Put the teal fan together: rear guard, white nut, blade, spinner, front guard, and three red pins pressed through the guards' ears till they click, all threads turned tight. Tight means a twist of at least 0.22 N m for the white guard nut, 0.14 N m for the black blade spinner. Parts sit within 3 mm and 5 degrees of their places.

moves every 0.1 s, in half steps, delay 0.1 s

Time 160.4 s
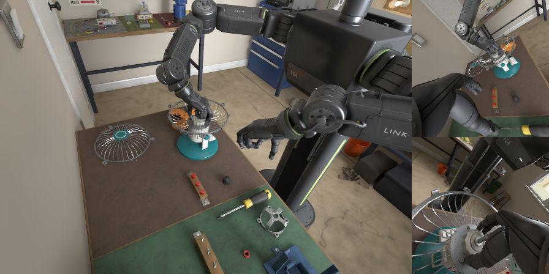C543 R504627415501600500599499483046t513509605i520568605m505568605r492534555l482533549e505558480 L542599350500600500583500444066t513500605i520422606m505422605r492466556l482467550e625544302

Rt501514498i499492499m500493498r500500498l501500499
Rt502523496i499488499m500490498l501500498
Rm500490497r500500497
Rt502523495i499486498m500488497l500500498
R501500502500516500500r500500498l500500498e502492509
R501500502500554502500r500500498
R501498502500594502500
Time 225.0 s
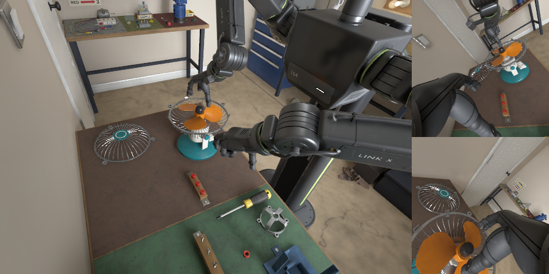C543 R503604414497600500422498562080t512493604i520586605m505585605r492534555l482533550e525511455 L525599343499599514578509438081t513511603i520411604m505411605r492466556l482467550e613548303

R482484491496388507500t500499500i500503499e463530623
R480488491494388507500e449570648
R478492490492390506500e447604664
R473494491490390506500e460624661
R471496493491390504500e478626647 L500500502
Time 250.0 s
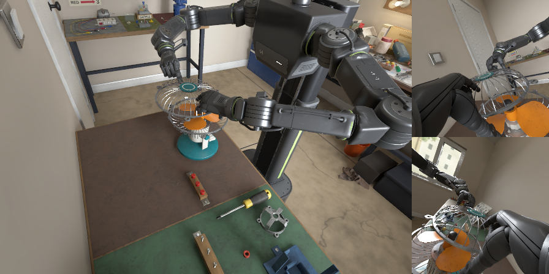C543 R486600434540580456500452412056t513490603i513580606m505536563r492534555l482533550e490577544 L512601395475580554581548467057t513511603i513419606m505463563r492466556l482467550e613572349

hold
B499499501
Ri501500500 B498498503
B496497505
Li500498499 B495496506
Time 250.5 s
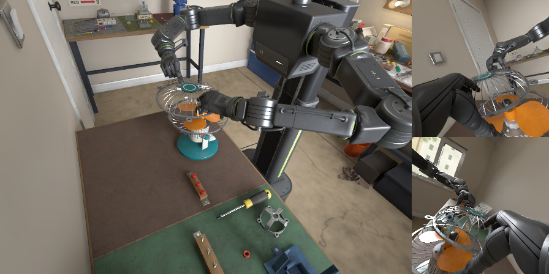C543 R486601434540580456501452412056t513490603i513580606m505536563r492534555l482533550e490577544 L512601395474580554581548467057t513511603i513420606m505463563r492466556l482467550e614572350

B494495508
Ri500500501 B493494509
B492494509
Ri500499500 B492494509
Ri500500499 B493493510
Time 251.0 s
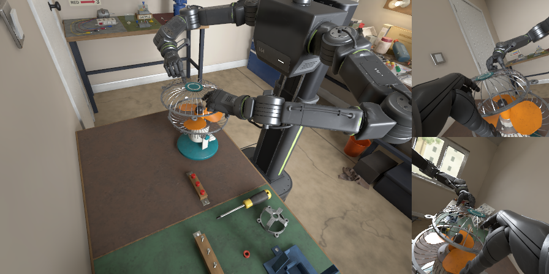C543 R490601435542580457503452412056t513490603i513580606m505536563r492534555l482533550e490577545 L517601397473580553582548470057t513511603i513419605m505463563r492466556l482467550e620571354

Ri500502499 Li500500501 B493493510
Ri500504499 Li500501500 B492494510
B493494509
B494495508
Ri500501500 B495496506
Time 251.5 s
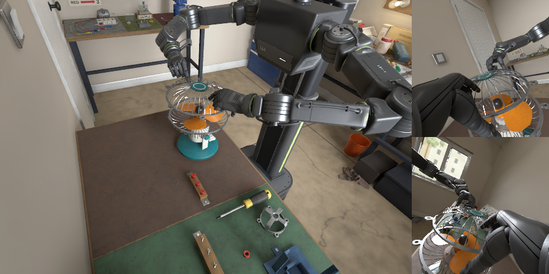C543 R493601436543580459506452413056t513490603i513580606m505536563r492534555l482533550e489577546 L522601399471580552583548472056t513511603i513421606m505463563r492466556l482467550e626572360

Li501499500 B496497505
B497497504
Ri501500500
Ri501500500 Li501500500
Ri500501500
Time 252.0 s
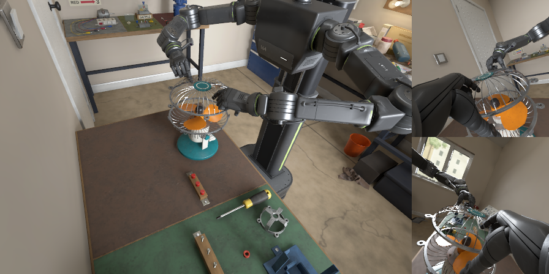C543 R495601437544580460508452413056t513490603i513580606m505536563r492534555l482533550e489577546 L524601400470580552584548474056t513511603i513421606m505463563r492466556l482467550e629572363

Ri500501500
Li500500501
hold
Ri500501500 Li500501500
Li499501500
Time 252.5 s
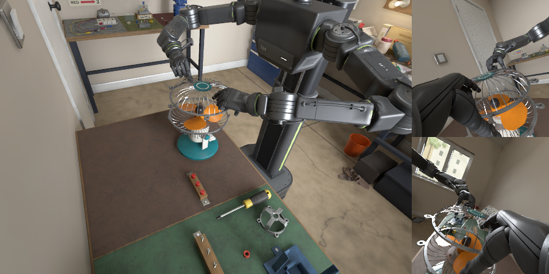C543 R495601437544580460508452413056t513490603i513580606m505536563r492534555l482533550e489577546 L524601400470580552584548474056t513511603i514421606m505463563r492466556l482467550e629572363

Li499499499
Ri499501499
Li500498499
Li500498500
Ri500502500
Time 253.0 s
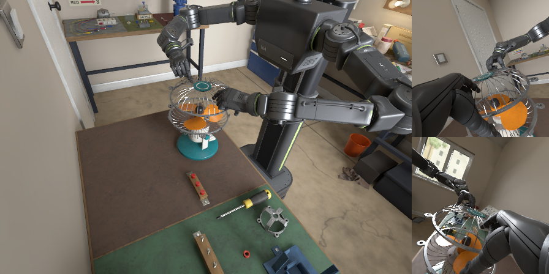C543 R495601436544580460508452413056t513490603i513580605m505536563r492534555l482533550e489577546 L524601400470580552584548474056t513511603i513421606m505463563r492466556l482467550e629572363

Li500499500
Ri501500500
hold
hold
hold
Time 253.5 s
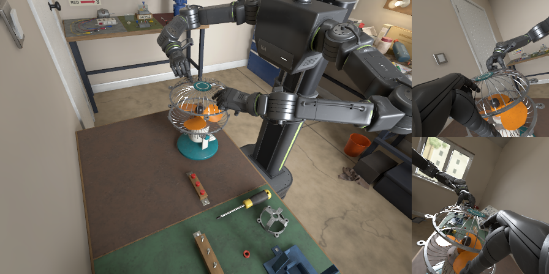C543 R495601437544580460508452413056t513490603i513580606m505536563r492534555l482533550e489577546 L524601400470580552584548474056t513511603i513421606m505463563r492466556l482467550e629572363

R501502502 L501502502
R500518502500500498500 L498518501500500498500
R495538503i500500501 L493536502
R493554502501502496500 L491552502501502496500i501499500
R493560504i500499500 L493560502
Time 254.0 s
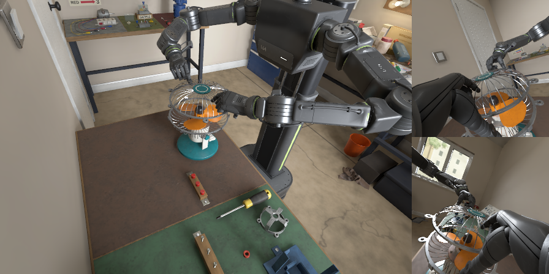C543 R494605437545580460507452413056t513490603i513580606m505536563r492534555l482533550e489579546 L523604400471580552584547474056t513511603i513421606m505463563r492466556l482467550e628573363

R497556503 L495558503
R499548504i500502499 L500548502500500500500
R501530502 L501530502
Ri500503499
L501504502
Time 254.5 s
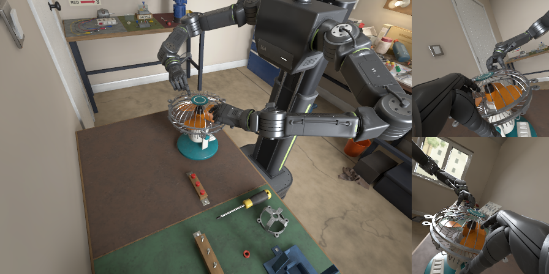C543 R493615437545580460506452412056t513490603i513580606m505536563r492534555l482533550e491585545 L522615400472580553584547474056t513511603i514420606m505463563r492466556l482467550e626578364

Ri501502500 Li500499500
hold
Ri501501500
hold
Li500498499
